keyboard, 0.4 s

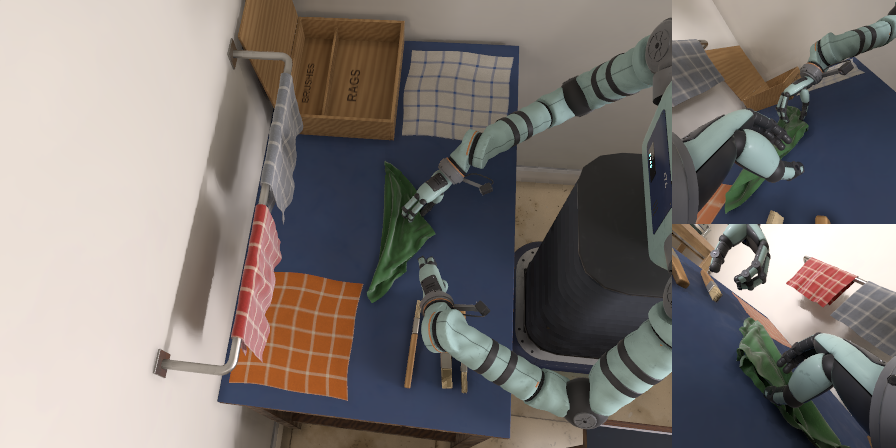R 66 1340 571, -39 86 -32, -74 -50 -45, 30, tips 13 18 104, 18 61 105, 4 61 105. L 100 1293 411, 19 91 37, 45 26 -86, 28, tips 13 -18 105, 18 -59 105, 3 -60 105. Base. Camera 1364, -8 92 38, 100 9 0

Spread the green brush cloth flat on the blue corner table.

R> a2 s1
